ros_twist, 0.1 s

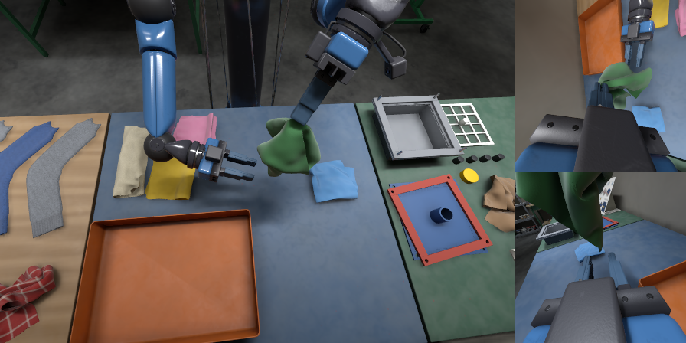R 506 22 162, 16 97 -19, 99 -16 1, 31. L 497 102 384, 53 -44 -73, -74 18 -64, 2. Base. Camera 738 10 704, -39 5 -92, 0 100 6

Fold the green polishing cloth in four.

right_twist: {linear: {x: 0.014, y: 0.085, z: -0.015}, angular: {x: -0.01, y: 0.01, z: 0.08}}
right_gripper: {position: 0.030}
left_twist: {linear: {x: 0.000, y: 0.000, z: 0.000}, angular: {x: 0.00, y: 0.00, z: 0.00}}
left_gripper: {position: 0.000}
cmd_vel: {linear: {x: 0.000, y: 0.000}, angular: {z: 0.00}}
